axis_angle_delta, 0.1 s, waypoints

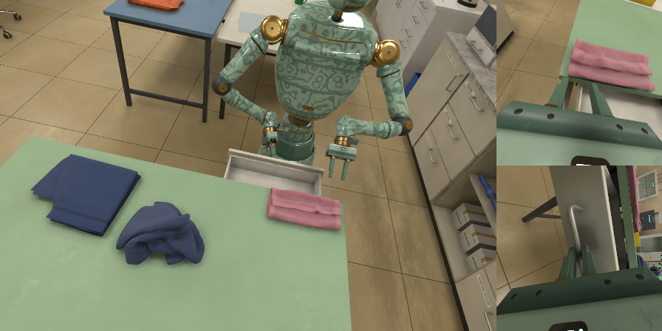R 342 -108 718, 84 31 -45, 47 0 88, 12. L 523 133 883, 81 0 -58, -1 -100 -2, 40. Base. Camera 1368 -222 1756, -68 0 -74, -15 98 14

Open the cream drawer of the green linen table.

right position: -2.0 0.1 -0.2; rotation: -0.01 0.80 0.60 1.4; gripper: 0.0
left position: 0.0 0.0 0.0; rotation: 0.61 -0.79 0.09 0.3
base: 0.0 0.0 0.0
